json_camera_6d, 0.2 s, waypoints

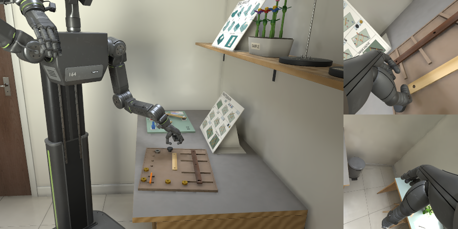R -359 -184 797, -3 95 30, 74 22 -63, 81, tips 13 -10 103, 18 89 104, 3 90 105, -11 90 102, -24 88 86. L 14 161 1435, -3 96 29, -99 1 -12, 16, tips 14 -19 90, 14 -60 91, 6 -37 62, -8 -34 55, -18 -33 50. Base. Camera 657, 3 -95 -30
{"right": {"position": [-0.359, -0.184, 0.797], "rotation": [0.667, -0.206, 0.716, 0.745, 0.224, -0.629], "gripper": 0.081, "thumb": [0.013, -0.010, 0.103], "index": [0.018, 0.089, 0.104], "middle": [0.003, 0.090, 0.105], "ring": [-0.011, 0.090, 0.102], "little": [-0.024, 0.088, 0.086]}, "left": {"position": [0.014, 0.161, 1.435], "rotation": [0.118, 0.292, -0.949, -0.993, 0.010, -0.120], "gripper": 0.016, "thumb": [0.014, -0.019, 0.090], "index": [0.014, -0.060, 0.091], "middle": [0.006, -0.037, 0.062], "ring": [-0.008, -0.034, 0.055], "little": [-0.018, -0.033, 0.050]}, "base": [0.000, 0.000, 0.000]}

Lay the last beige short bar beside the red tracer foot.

{"right": {"position": [-0.359, -0.184, 0.797], "rotation": [0.667, -0.206, 0.717, 0.745, 0.225, -0.628], "gripper": 0.081, "thumb": [0.013, -0.010, 0.103], "index": [0.018, 0.089, 0.104], "middle": [0.003, 0.090, 0.105], "ring": [-0.011, 0.090, 0.102], "little": [-0.024, 0.088, 0.086]}, "left": {"position": [0.017, 0.193, 1.381], "rotation": [0.013, 0.300, -0.954, -0.999, -0.026, -0.022], "gripper": 0.016, "thumb": [0.014, -0.019, 0.091], "index": [0.015, -0.059, 0.091], "middle": [0.006, -0.037, 0.063], "ring": [-0.008, -0.034, 0.055], "little": [-0.017, -0.032, 0.050]}, "base": [0.000, 0.000, 0.000]}
